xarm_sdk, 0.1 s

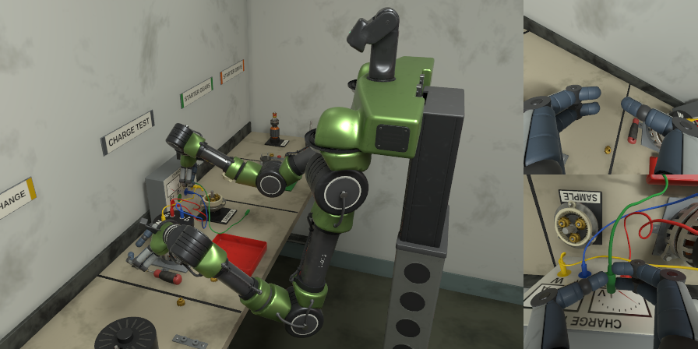R 713 -192 179, 5 -4 -100, -16 99 -5, 5, tips 0 -12 127, 12 10 130, -12 11 130. L 582 329 256, 84 8 -54, 27 -92 29, 25, tips 0 22 129, 12 -21 130, -12 -21 130. Base. Camera -99 1115 964, 33 -83 -44, -93 -37 -2
right.set_servo_cartesian([713.3, -191.7, 178.9, -177.3, 2.5, -170.7])
right.set_gripper_position(36)
right.move_thumb(0.0, -11.9, 127.1)
right.move_index(11.5, 9.6, 129.6)
right.move_middle(-11.5, 11.3, 130.0)
left.set_servo_cartesian([582.5, 328.7, 256.5, 151.7, -52.5, 39.5])
left.set_gripper_position(171)
left.move_thumb(0.0, 21.8, 129.1)
left.move_index(11.5, -20.5, 130.5)
left.move_middle(-11.5, -20.8, 130.3)
base.move(0.0, 0.0, 0.0)

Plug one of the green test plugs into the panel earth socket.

right.set_servo_cartesian([726.9, -203.3, 137.9, -179.7, -0.1, -174.8])
right.set_gripper_position(0)
right.move_thumb(0.0, -4.3, 123.2)
right.move_index(11.5, 3.3, 126.2)
right.move_middle(-11.5, 3.5, 126.0)
left.set_servo_cartesian([582.4, 328.7, 256.5, 151.7, -52.5, 39.6])
left.set_gripper_position(172)
left.move_thumb(0.0, 21.9, 129.1)
left.move_index(11.5, -20.4, 130.9)
left.move_middle(-11.5, -20.6, 130.3)
base.move(0.1, 0.0, 0.0)
